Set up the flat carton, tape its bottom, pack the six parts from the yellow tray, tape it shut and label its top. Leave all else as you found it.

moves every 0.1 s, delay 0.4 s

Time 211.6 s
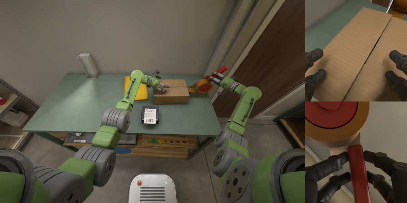C552 R610630408462525589427433488016t518484646i518516646m482518647r482486645e587625292 L522650410568561541551502414099t518558646i518442647m482442647r482558647e465607309 E500552

R486468500500500485500
R478462500500500482500m500464479
R469462500500500480500i500467482m500466481r500529485 Lm500495498
R458470500500500480500
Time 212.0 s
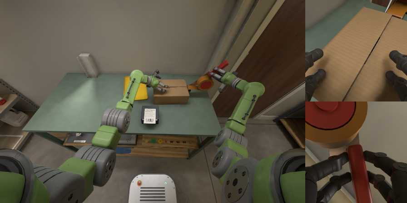C552 R608621408463527589424436488016t517484646i518516646m482518647r482486644e586624292 L522650410568561541550501414099t518558646i518442647m482442647r482558647e464607309 E500552

R454484500500500481500
R463496500500500481500
R474502499500499481500 Lm500497500
R482502499501499485500
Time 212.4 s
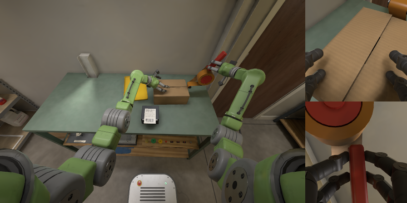C552 R598607408473536589409461488016t518485646i518517646m482516646r482485645e582623295 L522650410568561541550501414099t518558646i518442647m482441646r482558647e465607309 E500552

R483500500500500490500
R477499500500500495500
R468499499500500497500 Lm500501501
R459498499500500494500
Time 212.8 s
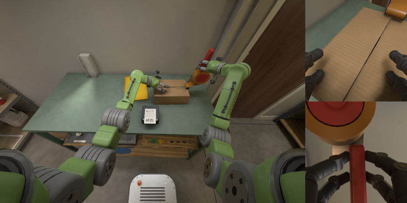C552 R584605408484542589402488488016t518486646i518517646m482516646r482484645e573625295 L522650410569560540551500414099t518558646i518442647m482439646r482558647e465607309 E500552

R454497500500500492500 Lm500502501r500500501
R452497500500499491500
R452498500500499491500 Lm500503500
R453499499500500491500
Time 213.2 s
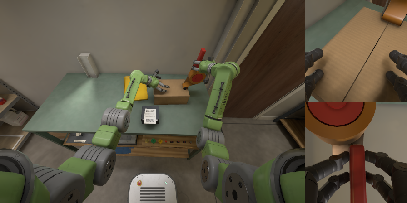C552 R573605408487543589401496488016t518486646i518517646m482515646r482484645e566627295 L522650410569561540551500414099t518558646i518442647m482439646r482558647e465607309 E500552

R453499499500500491500 L500504495m500503500
R452500499499500491500 L498492492501499500500m500504501r500499500
R453501499499500491500t500525487i500466482 L496483484504498496500
R455502498500500491500e475500503 L495479468508497491500m500501500
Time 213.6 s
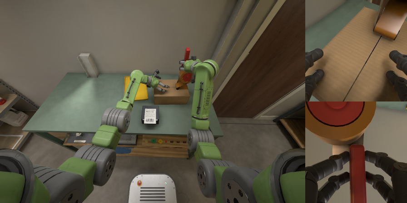C552 R553604408493544589401509488016t518486646i518517646m482516646r482484645e556628295 L522650410569560541551500414099t518558646i518442647m482440646r482559647e465607309 E500552

R455502497500499492500 L496487452509497487500m500499500
R455503497500499492500 L504493445511499483500
R454504499500500492500 L514498449512502481500
R454505500500500492500 L528504464511503482500
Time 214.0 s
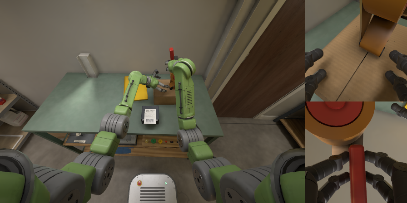C552 R533604407499545589403522488016t518485646i518517646m482516646r482484645e545627294 L521646405570556544553500415099t518558646i518442647m482443647r482557647e464609303 E500552

R454506500500500491500 L538507482509503485500
R455507500500500491500 L542510495507503489500
R455507500500500492500 L538512501504503492500
R455508499500499492500 L525515501502502496500
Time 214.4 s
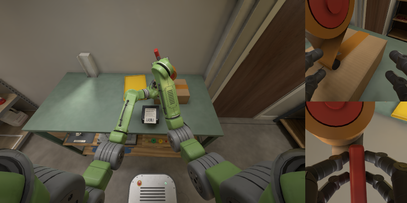C552 R514604408505545589407534488016t518485646i518517646m482516646r482484645e534625296 L525642385580531552554501416099t518558646i518442647m482442647r482557647e460625279 E500552

R455507498500499491500 L511516500
R457506498500500486500 L503516498
R458506498501500482500 L500514498
R459510498501499483500 L500513498499500500500
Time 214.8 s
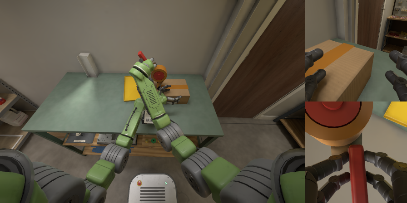C552 R494607407512544589413548488016t518485646i518517646m482516646r482485645e522621296 L541647383585515550551500414099t518558646i518442647m482442647r482557647e464631277 E500552

R464513499501499486500
R479510500500500492500
hold
R502498500
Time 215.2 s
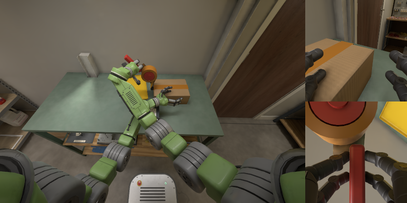C552 R476610407521540589426566488015t518486646i518517646m482515646r482484646e511614297 L543651384585512551551503414099t518558646i518442647m482443647r482557647e465632279 E500552

Lm500498499
R502498500500499499500
Lm500498499
R499506500500500494500 Lm500498500
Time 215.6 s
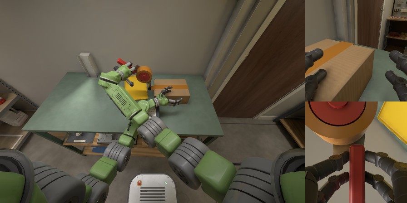C552 R468614407525538589433573488015t519486646i518517646m482515646r482483646e504608297 L543651384585512551551504414099t518558646i518442647m482443647r482557647e466633280 E500552

R495516499500501487500
R495518498500500486500
R498512499501500490500
R504508500500500493500 Lm500497500
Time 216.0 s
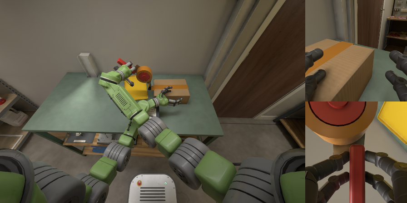C552 R468614408525537589434574488015t519486646i518517646m482515646r482483646e504609297 L543651384585512551551504414099t518558646i518442647m482443646r482557647e465633280 E500552

R510505501500500494500
R514504502500500495500
R515506503500500495500t500524488i499466482m499468483r499532484
R513507503i499466482m499471484r499534482
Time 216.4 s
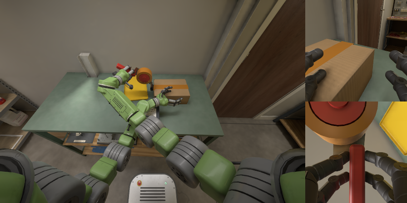C552 R466620407531532589446583488015t519486646i518517646m482515646r482483646e502607297 L543651384585512551551504414099t518558646i518442647m482443646r482557647e466633280 E500552

R512509501500500500500i499466483m499473486r499535481 Lm500496500
R514505500500500503500
R518497500500500505500
R520491501500500506500
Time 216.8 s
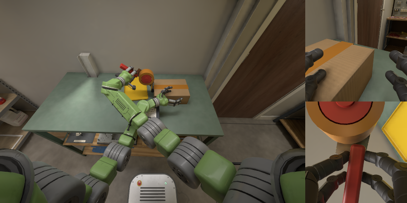C552 R470623408532531589450586488016t519486646i518517645m482512644r482480647e504609297 L543651384585512551551504414099t518558646i518442647m482443647r482557647e466633280 E500552

R520490501500500507500t499525486i499467484m499475487r499537480
R521492500500500507500 Lm500495499
R520493500500500506500
R516496501500500503500
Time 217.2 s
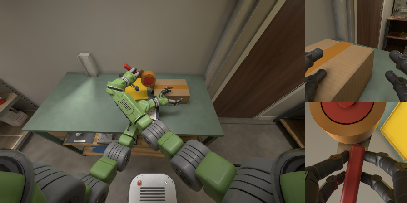C552 R475624408529534590442581488016t519486647i518517645m482511644r482480647e508614296 L544651384585512551551504414099t518558646i518442647m482443647r482557647e466633280 E500552

hold
R506501500 Lm500495499
hold
Ri500466485m500476488r500537479
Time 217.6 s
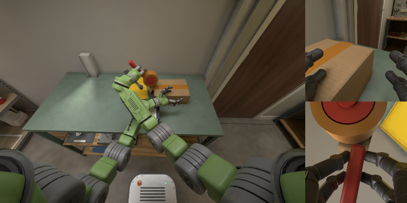C552 R481620409523538590431571488016t519486646i518518645m482511644r482480647e513618295 L544651384585512551551504414099t518558646i518442647m482443647r482557647e466633280 E500552

R503491499499500503500 L500505498
R500475497499500514500 L500495498
R502461496500500520500 L497487495496501500500m500495499
R508456496500500520500i500466483m500471486 L491481491498503500500
R509464496501500515500 L479482483499506500500m500501500
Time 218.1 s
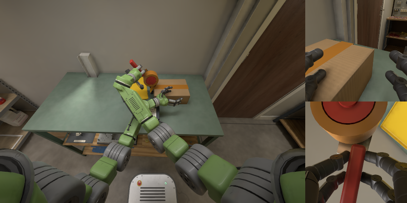C552 R482620408523539589429569488016t519486646i518518645m482511644r482480647e514619295 L544651384585512551551504414099t518558646i518442647m482443647r482557647e466633280 E500552

R506479497501500508500 L466488475499509500500m500504501
R502492497m500469484r500533481 L456494471499511501500
Re500497501 L451496470499512502500e483505490
R502499498499500502500 L448497476499510502500
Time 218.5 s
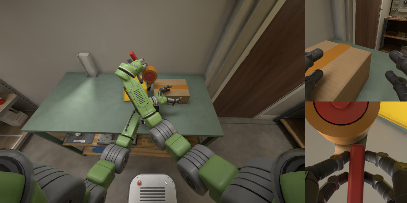C552 R483605407511544589412546488016t519486646i518518646m482515645r482483646e515616295 L540645380587515548548501412099t518558646i518442647m482438646r482557647e464631276 E500552

R507499497497502505500 L446498486
R515498494495505512500 L444497494500500501500
R523498490491507520500 L442497500500497501500
R529498487488509526500 L442497503500495501500
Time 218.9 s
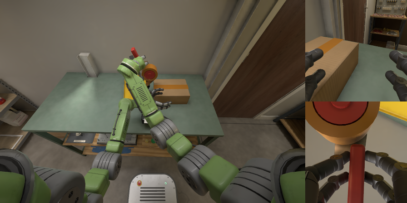C552 R484602407509545589410541488016t519486646i518518646m482515645r482483646e516615297 L521643369592517534535500406099t518558646i518442647m482441647r482558647e457633271 E500552

R532497487487510529500 L441497504499494501500
R532498487486511530500 L441497504499494502500
R532498487486511530500 L441497505500494502500
R533500487486511529500 L456497503500496501500
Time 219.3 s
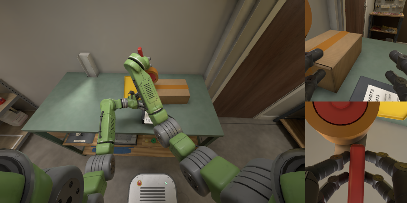C552 R491602404504555584402518492016t519486646i518518646m482515645r482483645e520614298 L496642367592518535536500407099t518558646i518442647m482442647r482558647e451633268 E500552

R535503487486511527500 L480498501
R540510486485512524500
R545519484484513519500
R549527484483513514500
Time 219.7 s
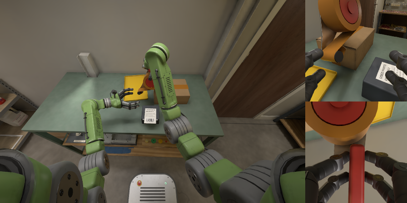C552 R503602398488569572404474509016t518486646i518517646m482515645r482483645e530612300 L471641369588520543544500410099t518558646i518442647m482442647r482558647e445632270 E500552

R551532484482513512500
R551534484482513511500
R551535484482514510500
R551534484482514510500r500532483
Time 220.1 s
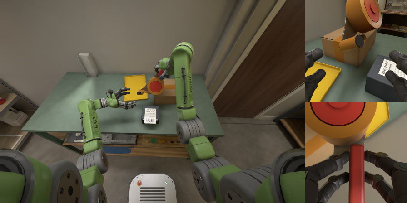C552 R520609392477577559420450534016t518486646i518517646m482515645r482483645e542613299 L468641370588520543544500410099t518558646i518442647m482442647r482558647e443631271 E500552

R552534484482513510500
R552534484482513510500
R551534484482513510500
R552534484482514510500
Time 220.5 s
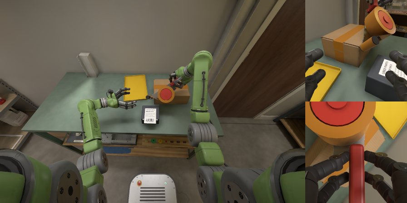C552 R542625385474586543438451561016t518485646i518517646m482515645r482483645e554614295 L468641370588521543544500410099t518558646i518442647m482442647r482558647e443631271 E500552

R551534484482514510500
R548534485483513510500
R543534486485511509500
R532534489489508507500
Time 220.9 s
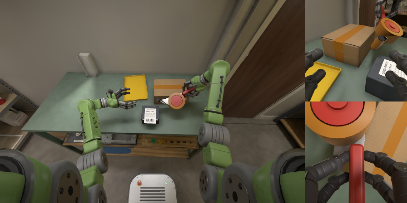C552 R564640378467591525459462583016t518485646i518517646m482515645r482483645e564613294 L468641370588521543544500410099t518558646i518442647m482442647r482558647e443631271 E500552

R518533493494505504500
R507530496
R500525498
R498520499500500500500
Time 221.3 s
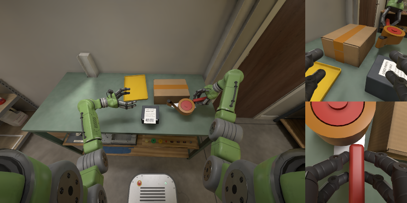C552 R584656372458590510479479596016t518485646i518517646m482515645r482483645e576610296 L468641370588521543544500410099t518558646i518442647m482442647r482558647e442631271 E500552

R498516499 L499499499500499500500
R499510499t501526486m499470485r499532483
hold
Ri499466483m499469484r499532483
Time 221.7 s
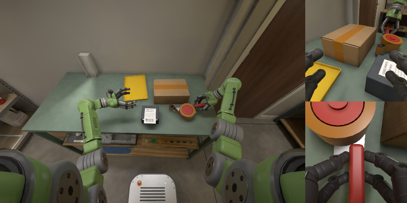C552 R587669371456590508483482597016t518485646i518517646m482515645r482483645e579614297 L468641370588521543544500410099t518558646i518442647m482442647r482558647e442631271 E500552

hold
hold
hold
Ri499465482m499469484r499532483
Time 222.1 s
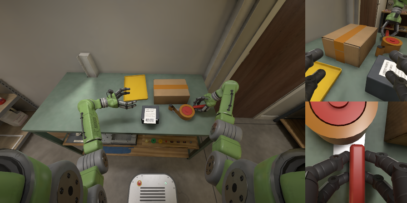C552 R587673371456589508483483597015t519486646i518517646m482515646r482483645e579615297 L468641370587521544545500411099t518558646i518442647m482442647r482558647e443631271 E500552

L500499498
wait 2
Rt500523488i499467483m499470485r499531484 L500500499
R499500498500500500500t500512495i500483494m500485494r500516494
Rt500499500i500499500m500499500r500500501
